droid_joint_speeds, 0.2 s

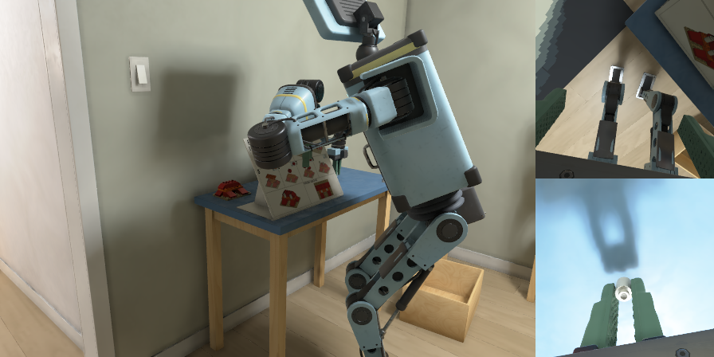R joints 85 111 -108 126 67 -46 54, 185 -521 34, 0 0 -100, -54 -84 0, 14. L joints 94 28 -67 143 88 -112 110, 279 107 228, 0 0 -100, 0 -100 0, 110. Torso joints 411. Base. Camera 193 1333 492, 16 -95 -26, -99 -17 1

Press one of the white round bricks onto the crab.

[0.11, -0.71, 0.39, -0.08, 0.04, -0.52, 0.66, 1.00, 0.00, 0.00, 0.00, 0.00, 0.00, 0.00, 0.00, 0.00, 0.000, 0.000, 0.000, 0.00]
